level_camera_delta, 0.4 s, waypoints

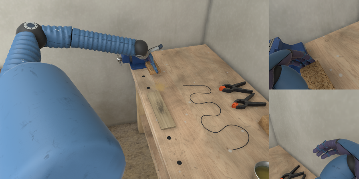R 531 423 576, -36 65 67, 81 -13 57, 116, tips 15 -27 139, 23 111 142, 6 111 142, -11 112 137. L 89 641 1010, 43 90 9, 21 0 -98, 106, tips 15 14 142, 23 -108 142, 6 -108 142, -10 -107 137. Camera 704, -3 63 78, 100 4 0

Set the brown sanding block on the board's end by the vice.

R500501501 L500494500500500500485t500487502i500511501m500506500r500505500
